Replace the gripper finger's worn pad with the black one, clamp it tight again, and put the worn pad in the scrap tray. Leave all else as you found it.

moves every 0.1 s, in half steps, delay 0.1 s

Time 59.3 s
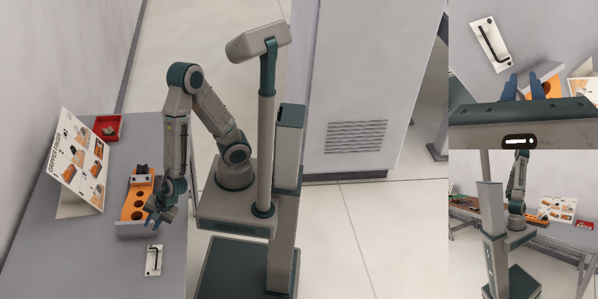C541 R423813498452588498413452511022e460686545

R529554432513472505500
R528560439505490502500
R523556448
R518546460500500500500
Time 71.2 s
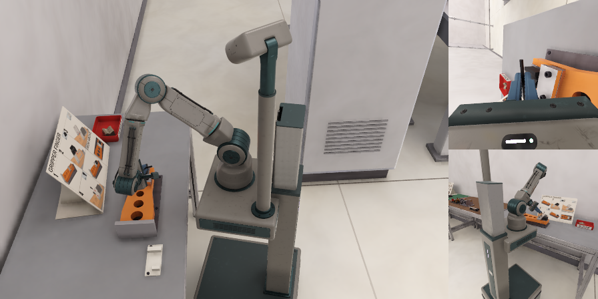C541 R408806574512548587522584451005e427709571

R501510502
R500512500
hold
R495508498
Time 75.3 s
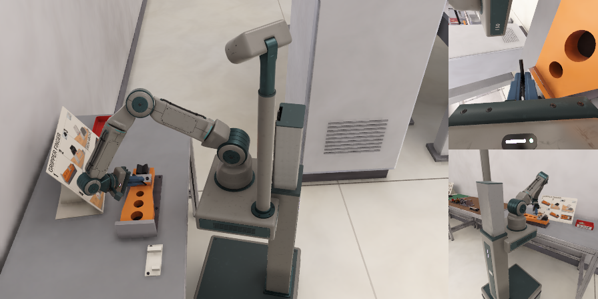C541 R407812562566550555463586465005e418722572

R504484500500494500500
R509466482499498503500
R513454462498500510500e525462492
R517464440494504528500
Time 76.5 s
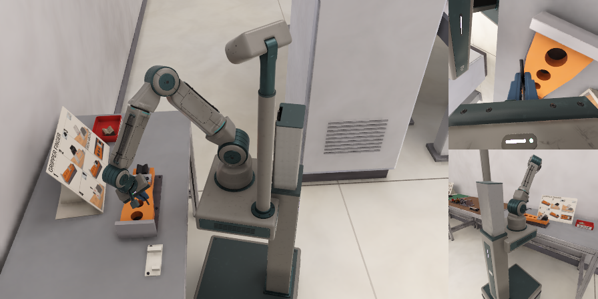C541 R415806529517593534412529463005e446692562

R515504417470518553500
R515502417468520552500
R513504418469520549500
R513510422470518544500
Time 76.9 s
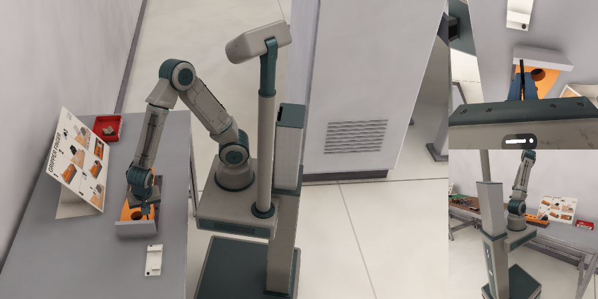C541 R418808512484598514404488475005e460685554

R515514426470514539500
R515524430472514534500
R516538429474512529500
R518556429478510524500e466536423
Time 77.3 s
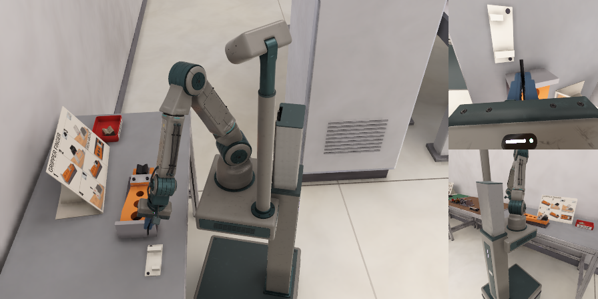C541 R421811497459591499409459490005e464686541

R517570436486506516500
R515576448491504509500
R510568462
R508552471
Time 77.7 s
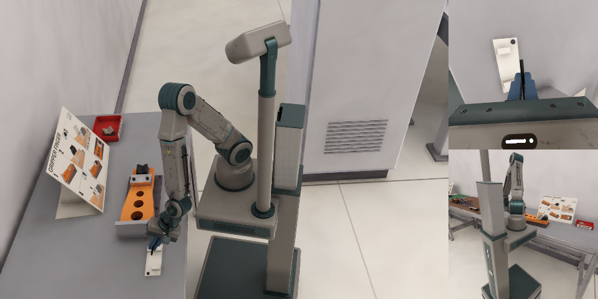C541 R424826485450586492414450497005e453697526

R505528487
hold
R501500502
hold
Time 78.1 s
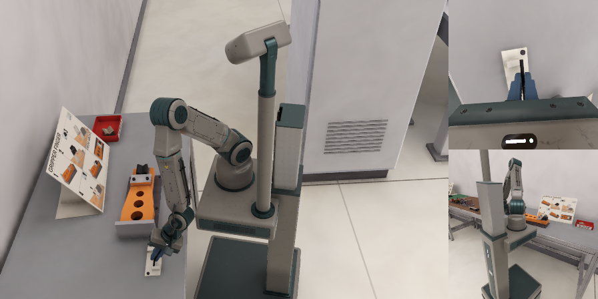C541 R425831482450586492414449498005e451700523

R500504500
R502518504494496501500
R504528504491494500500
R504528504493496499500
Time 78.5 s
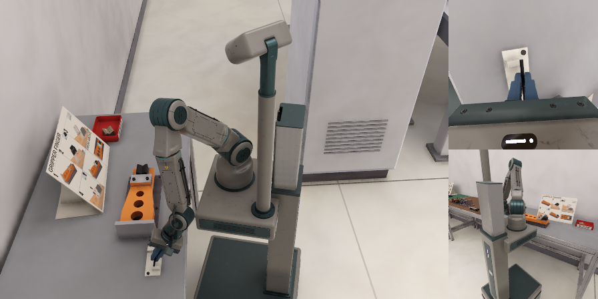C541 R426834482450586489414449497005e448702523

R503520501
R503510501497500499500
R501504502499500498510
R501500502500500500509
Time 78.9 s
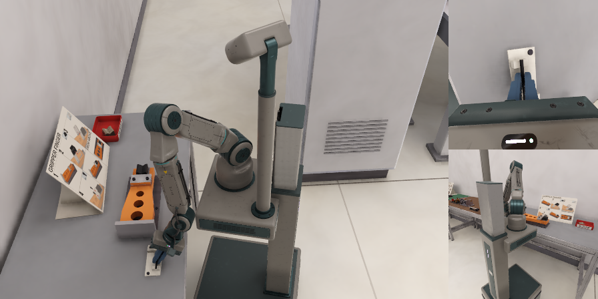C541 R426837483450586487414450498006e445705522

hold
hold
hold
hold
R511480504
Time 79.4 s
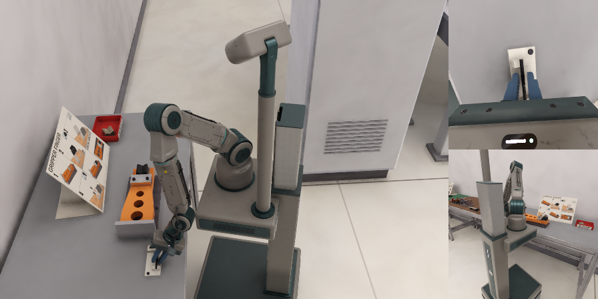C541 R426837483450586487414450498014e445705522

R521458505500500500540
R525432505500500500540
R521416507500500500535
R516398505
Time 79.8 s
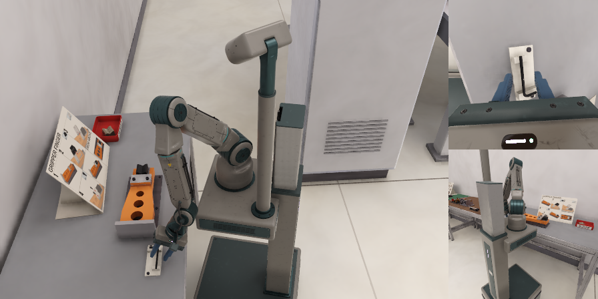C541 R430827484450586487414450498060e456694528

R517392507
R513406505
R510432502
R504464500
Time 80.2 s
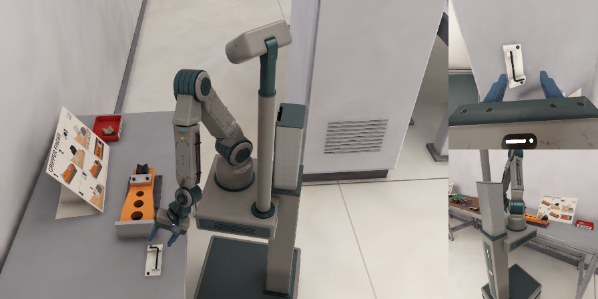C541 R433807485450586486414449498060e473682541

hold
hold
hold
hold
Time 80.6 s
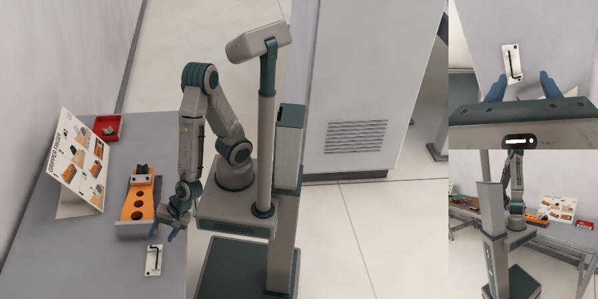C541 R434804485450586486414450498060e475682542

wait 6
R500498500
hold
hold
hold
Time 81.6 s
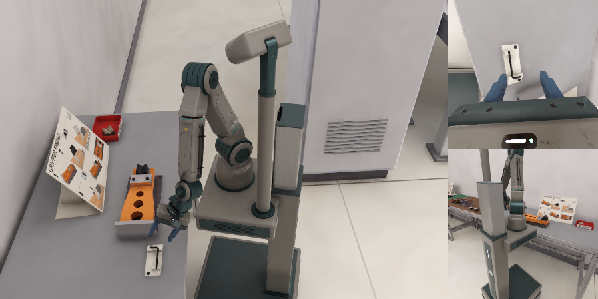C541 R434804485450586487414450498060e475682542

hold
hold
hold
hold
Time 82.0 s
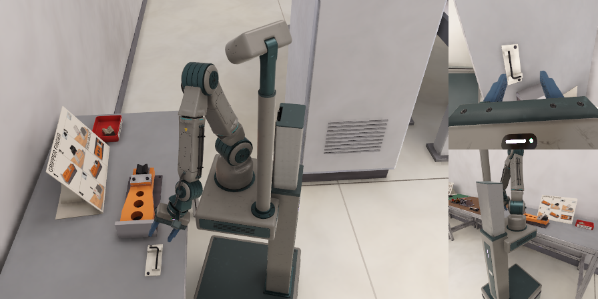C541 R434804485450586486414450498060e475682542

done
